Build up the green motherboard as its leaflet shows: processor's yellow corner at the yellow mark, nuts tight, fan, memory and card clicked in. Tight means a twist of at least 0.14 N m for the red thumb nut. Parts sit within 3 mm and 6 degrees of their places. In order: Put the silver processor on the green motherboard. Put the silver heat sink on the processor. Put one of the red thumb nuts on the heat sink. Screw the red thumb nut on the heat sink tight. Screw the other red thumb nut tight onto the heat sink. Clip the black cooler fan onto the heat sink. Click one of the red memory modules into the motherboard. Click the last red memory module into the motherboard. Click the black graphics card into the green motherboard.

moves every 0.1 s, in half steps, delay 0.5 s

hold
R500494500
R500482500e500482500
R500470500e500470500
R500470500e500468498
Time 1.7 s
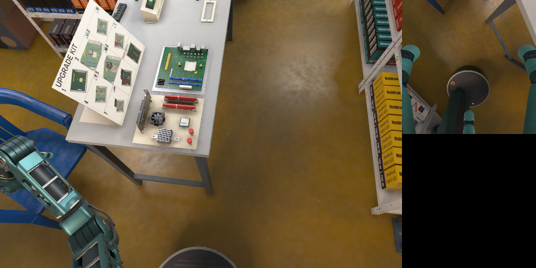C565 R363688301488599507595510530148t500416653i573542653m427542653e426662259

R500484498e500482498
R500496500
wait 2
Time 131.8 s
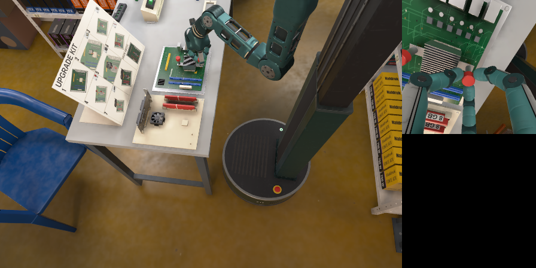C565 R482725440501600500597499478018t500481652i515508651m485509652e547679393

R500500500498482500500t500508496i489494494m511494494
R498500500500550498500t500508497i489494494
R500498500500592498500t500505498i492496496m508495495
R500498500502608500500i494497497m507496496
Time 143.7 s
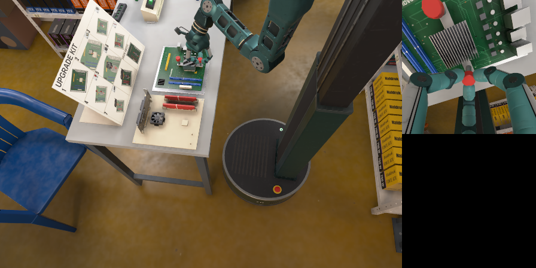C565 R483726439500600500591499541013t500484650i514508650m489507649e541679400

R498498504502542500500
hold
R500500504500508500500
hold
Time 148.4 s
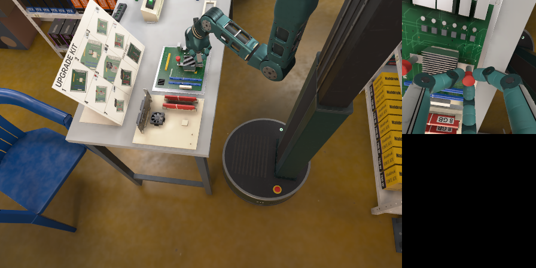C565 R482725440500600500589500455015t500484653i513508652m487508652e549679391

Rm497502501
Ri502501500
hold
hold
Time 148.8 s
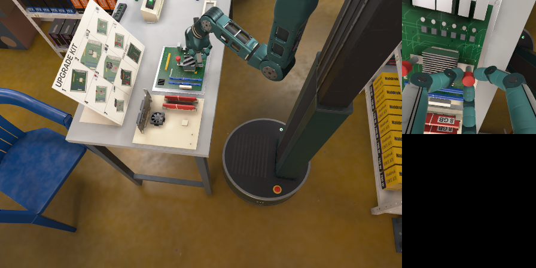C565 R482725440500600500589500454020t500481652i516509652m484509652e549679391

R500482498
R500464498498498498500t500497501i503502501m497502500
R493458491493488491500t500491501i508505501m492505500
R484462480487478485500t500486500i512507500m488507500
R475472469486474480500t500484500i514508500m486508500
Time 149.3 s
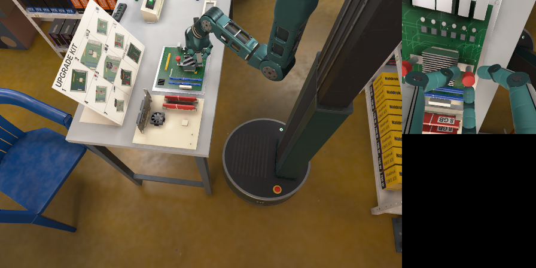C565 R482725440500600500589500454030t500477652i520512652m480512653e549679391

R470482463484472478500
R466490458484472478500
R466494454486472478500
R467498452488472481500
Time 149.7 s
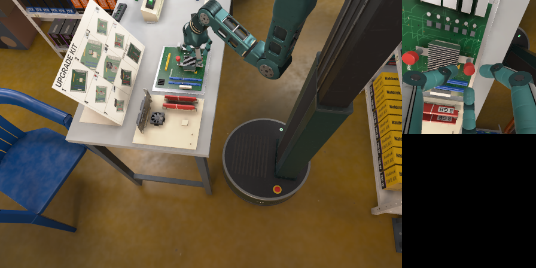C565 R482718438504600497591495459041t500470653i525514653m475514653e546679393

R463500450488472481500
R459500448490472481500
R458500443490470481500
R453500433492468483500
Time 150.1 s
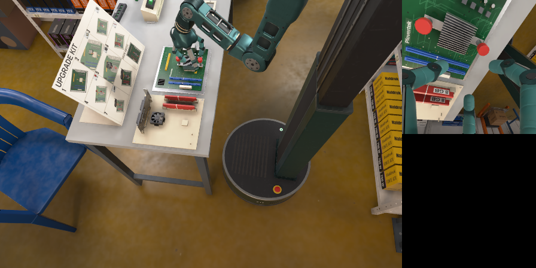C565 R476715430521597489595477480068t500457653i536521653m464521653e535678400

R447500424493468487500
R444502418496470496500
R442504414500472504500
R444506414500474516500
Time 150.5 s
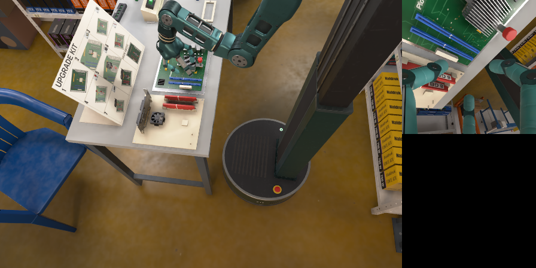C565 R468715419538592488593462502069t500457653i537521653m463521653e523675403

R446508418499478526500
R455514429499484532500
R462518440498488536500
R469524451498492538500
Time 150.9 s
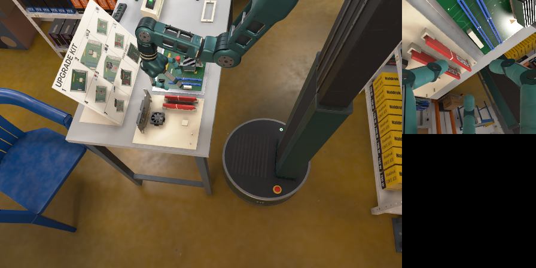C565 R457715403547588495586456525069t500457653i537521653m463521653e510670400

R474528457496494538500
R479536466494494538500
R485540474494494536500
R493536485495496532500
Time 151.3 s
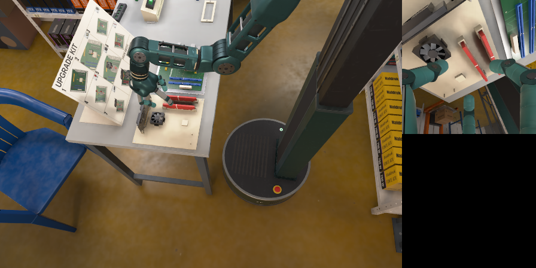C565 R446718386530595501588471538069t500457653i537521653m463521653e508669393

R499528494496498524500
R500520500496498516500
R500514502
R500510500500500504500
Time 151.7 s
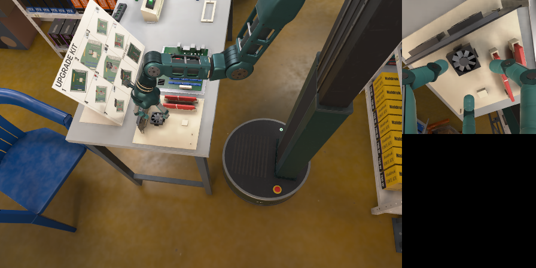C565 R439724378504600500590496543069t500457653i537521653m463521653e517673390

hold
R500502500500500500500
hold
hold
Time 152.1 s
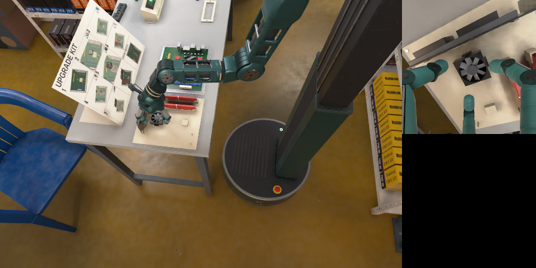C565 R438730376489599497589511545069t500457653i537521653m463521653e526676390

hold
R504512498500498500500
R504522498498496498500t500503500i497498500m503498500
R504524498t500509500i492495500m508496500
R500516500t500504499i495497499m504498499
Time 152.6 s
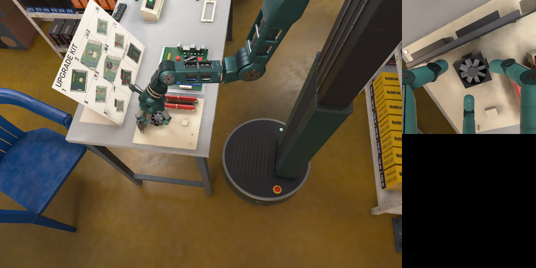C565 R438731376488599497589512545069t500457653i537521653m463521653e527676390

R502512500t500512497i484491495m515491495
Rt500506498i491495497m507496497
R502508500t500505499i494496498m503498499
Rm499500501
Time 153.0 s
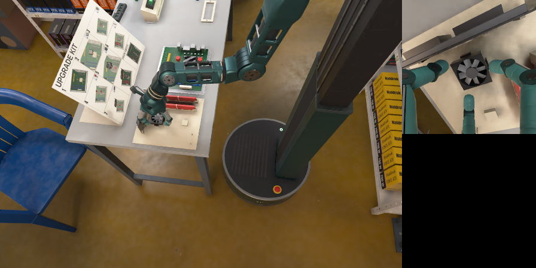C565 R439734376489599496588512546065t500459653i535520653m465520653e527677391

hold
hold
hold
hold
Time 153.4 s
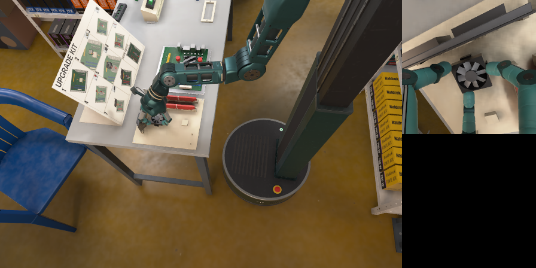C565 R439735376488599496588513546053t500462652i531518652m474515650e527676391

Ri495496499m501499499
R502506500
R502498500
R502488500
R502484500t500506499i493496499m502499500
R500486500t500505499i493496498m504497499
R500492500t500506499i493496498m506497499
Rt500500502i502501502m498501502
R500498500t500507499i491495498m509495498
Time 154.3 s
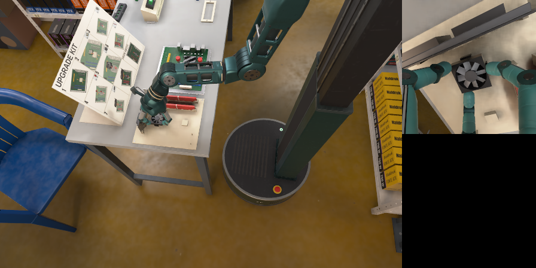C565 R439734376488599496588512546052t500464652i530518652m473516651e527677391

Rt500498501i505503502m496502502
R500500500t500497501
R500498500500496498500t500490501i512507502m488507502
R498492500502490496500t500487501i513507501m487507501
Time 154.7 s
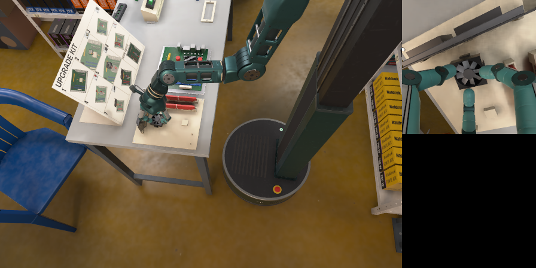C565 R439732376489599496588512546037t500471651i522513650m477513650e527677391

R494490501503480494500t500489500
R494496501505472490500m494504500
R492500501505466488500
R492502499505466488500
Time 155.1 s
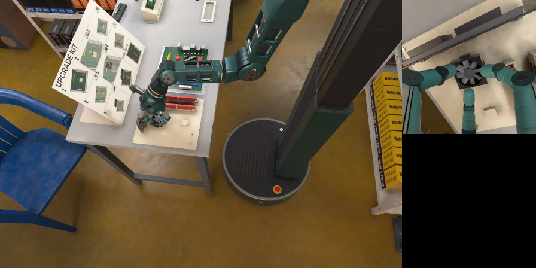C565 R439732376489599496588511547043t500469652i526515652m475515652e527677391

R494510499505476492500
R498520500502490496500
R502524500
R502520500
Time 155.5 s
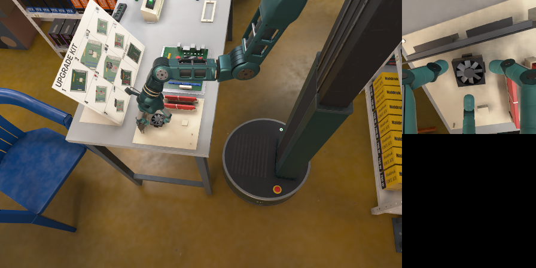C565 R438730376495600498579505561068t500457652i536521653m463521653e522675391

R500512500
R500506500
hold
Rt500501500i499499500m501499500
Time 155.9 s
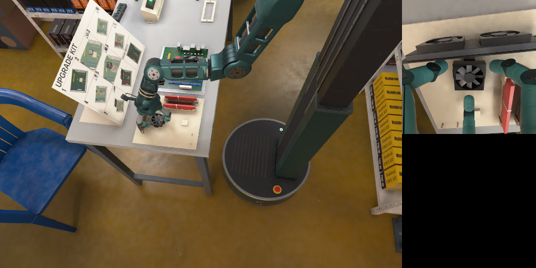C565 R437733376500600500570500571069t500457652i537521653m463522653e516673391

Rt500506500i494497500m506497500
Rt500512500i490494500m510494500
Rt500502499i497498499m503498499
Rt500506498i491495497m508495497
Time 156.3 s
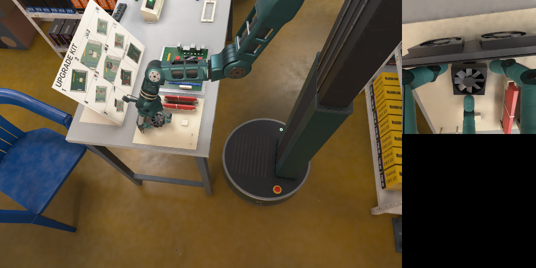C565 R437736376500600500570500571069t500457652i537521653m463522653e515673391

Rt500511497i485491495m513493496
Rt500513497i484491495m515491495
hold
R500500500
Rm513492496
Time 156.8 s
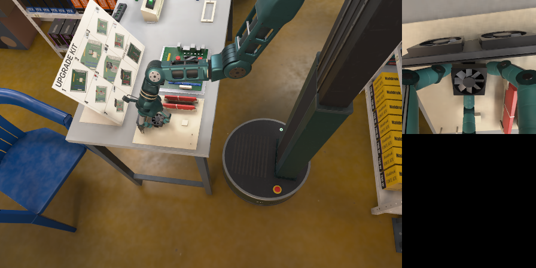C565 R437736376500600500570500571056t500463652i532518653m469518653e516673391

hold
hold
hold
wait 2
R500496500
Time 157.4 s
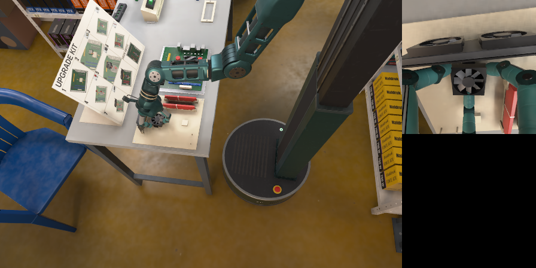C565 R437736376500600500570500571053t500464652i530517652m471517652e516673391

R500492500
R500492500
hold
R500498500
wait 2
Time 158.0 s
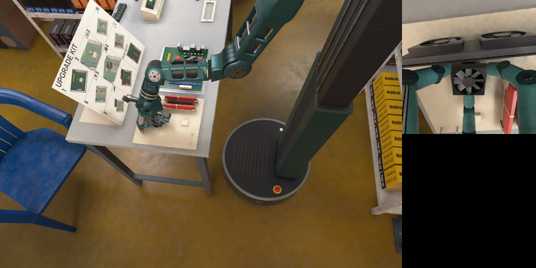C565 R437735376500600500570500571053t500464652i530517652m471517652e516673391

R509500495500490500500i486490495m512492495
R515502489498478500500i486490495m512492495
R520504486498472498500i486490495m512492495
R520504486498472498500i486490495m512492495
R513506489500482498500i486490495m512492495
R506508497i486490495m512492496
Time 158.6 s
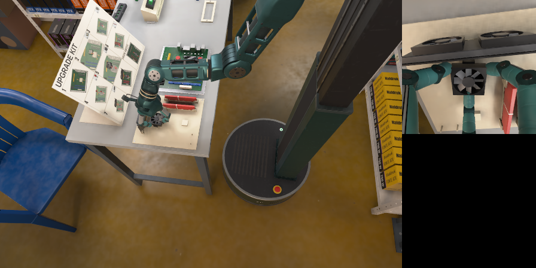C565 R437734376500600500570500571053t500464652i530517652m471517652e516673391

Ri486490495m512492496
R500502500t500509498i489492497m509494497
Rt500503499i496497499m503498499
Rt500499500i501500500m499500500
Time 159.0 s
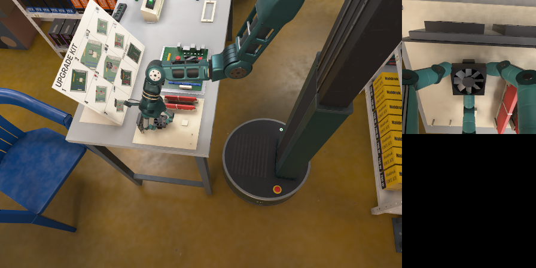C565 R441735373501600499556501583053t500464652i530517652m471517652e516673391

Rt500499500
Rt500498500i501501500m499501500
Rt500498500i502501500m498501500
Rt500494500i505503500m493504500
Rt500493500i507504500m492504500
Rt500496500
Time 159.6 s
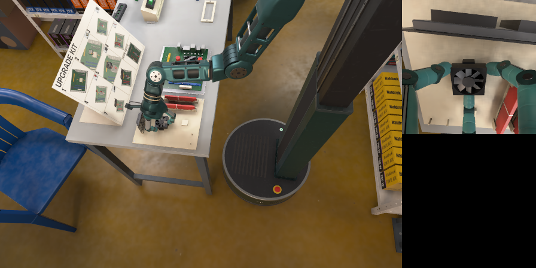C565 R442736373501600499554500584056t500462652i532518652m470517652e516673391

hold
R500500500500502502500m498501501
R498500498500514502500t500499501
R498498496500526500500
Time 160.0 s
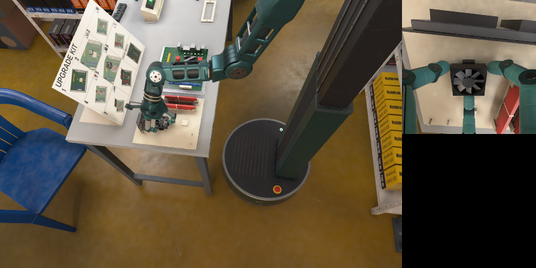C565 R442736373501600499554500584065t500458652i535520652m466520652e516673391

R498498496500534500500
R500498496500538502500
R502498498502540502500
R504500500502538500500
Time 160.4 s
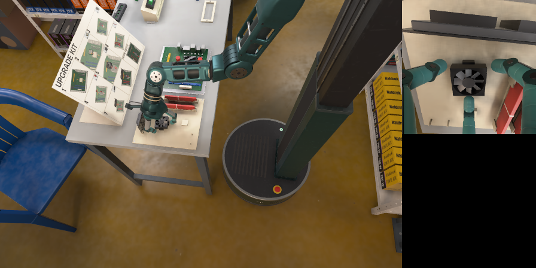C565 R442736373501600499556500583073t500455652i539523652m461522652e517673391

R504500500500534500500
R502500500500528500500
R500500500500518500500
hold
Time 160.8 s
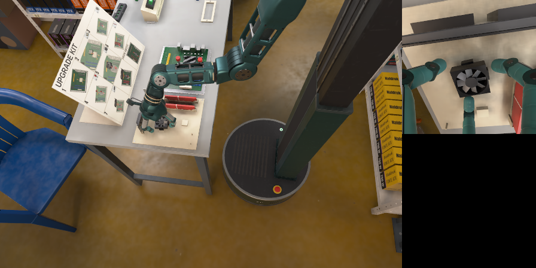C565 R441736372500600499575501566074t500454653i539523652m461523653e520674390

hold
hold
R502498500t500506500i496497501m505497500
R504498498502500500500t500512500i491495501m510494500
